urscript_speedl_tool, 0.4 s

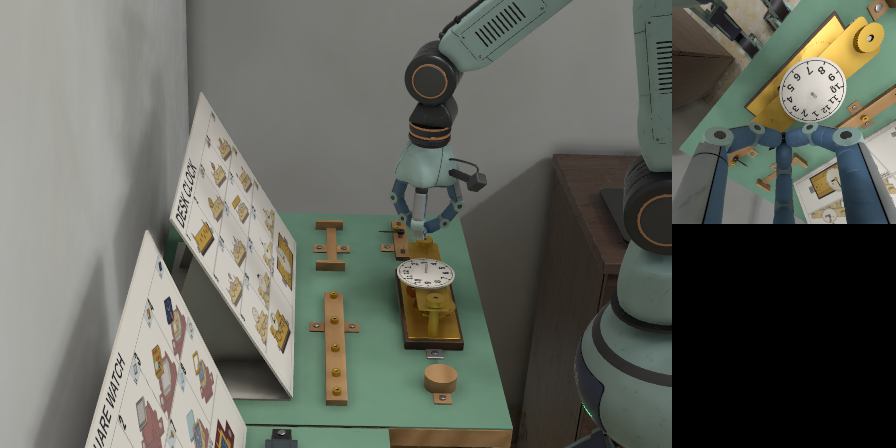R 157 777 1468, 0 100 1, -96 0 -29, 6, tips 0 -12 133, 10 5 133, -9 5 133. Base. Camera 1687, 2 46 89, 100 -4 0

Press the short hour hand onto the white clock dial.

speedl(in_tool([0.113, 0.019, 0.017, -0.01, 0.01, 0.02]), a=5)
rq_move(255)
set_thumb([0.000, 0.000, 0.000])
set_index([0.000, 0.000, 0.000])
set_middle([0.000, 0.000, 0.000])
set_base([0.000, 0.000, 0.000])
